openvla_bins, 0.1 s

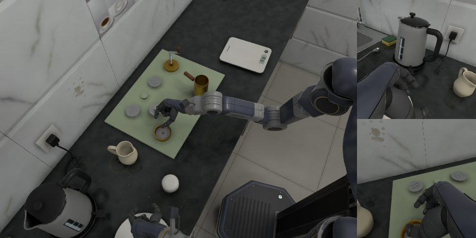R -72 6 1020, -57 69 44, -55 -72 43, 21, tips 15 22 124, 15 72 126, 6 44 74, -10 40 66, -22 39 59. L -105 278 801, -12 -26 96, 98 -20 7, 26, tips 15 -19 124, 15 -75 125, 6 -44 74, -10 -40 66, -22 -39 60. Base. Camera 1881, -3 -49 -87

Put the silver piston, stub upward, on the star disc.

126 117 136 128 131 133 57 128 128 128 128 128 128 128 128 128 128 128 128 128 128 128 128 128 128 128 128 128 70 128 128 128 128 128 128 128 128 128 128 128 128 128 128 128 128 128 128
